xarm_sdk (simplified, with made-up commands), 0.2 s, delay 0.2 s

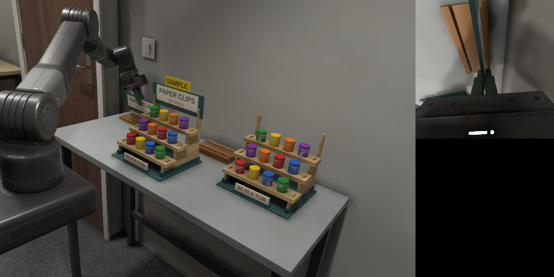R 680 319 915, 10 -41 -91, 99 -2 12, 3. Base. Camera -241 -808 1358, 73 57 -38, 64 -76 9
arm.set_servo_cartesian([680.1, 318.9, 915.0, 172.3, 23.8, 85.9])
arm.set_gripper_position(26)
base.move(0.0, 0.0, 0.0)

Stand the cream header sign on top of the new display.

arm.set_servo_cartesian([672.4, 241.3, 976.5, 173.4, 23.8, 86.4])
arm.set_gripper_position(0)
base.move(0.0, -0.1, 0.0)
